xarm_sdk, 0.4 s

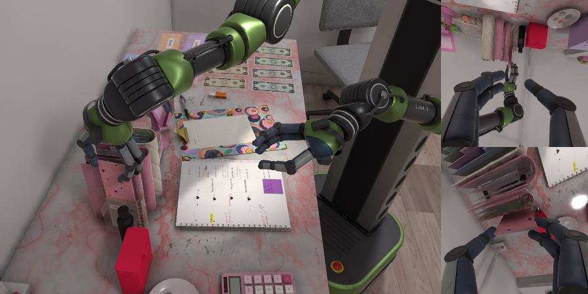R 790 -158 216, 9 -7 -99, -48 87 -10, 56, tips 0 -37 145, 12 41 146, -12 30 146. L 552 30 254, 77 -54 -34, 58 82 0, 33, tips 0 26 145, 12 -24 147, -12 -24 147. Camera 975 368 773, -49 -54 -69, -76 65 4
right.set_servo_cartesian([790.4, -158.0, 215.9, -174.1, 2.4, -151.0])
right.set_gripper_position(375)
right.move_thumb(0.0, -37.3, 145.1)
right.move_index(11.5, 40.7, 146.5)
right.move_middle(-11.5, 30.0, 145.5)
left.set_servo_cartesian([551.5, 30.0, 253.8, -179.7, 70.0, 145.2])
left.set_gripper_position(220)
left.move_thumb(0.0, 25.5, 145.4)
left.move_index(11.5, -24.0, 146.9)
left.move_middle(-11.5, -24.4, 146.7)

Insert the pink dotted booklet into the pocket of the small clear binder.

right.set_servo_cartesian([790.5, -158.2, 201.1, -174.2, 2.3, -151.0])
right.set_gripper_position(274)
right.move_thumb(0.0, -29.8, 144.3)
right.move_index(11.5, 28.0, 144.7)
right.move_middle(-11.5, 30.4, 145.4)
left.set_servo_cartesian([551.5, 30.1, 253.9, -179.7, 70.0, 145.2])
left.move_thumb(0.0, 24.9, 145.3)
left.move_index(11.5, -24.2, 146.5)
left.move_middle(-11.5, -23.9, 146.3)
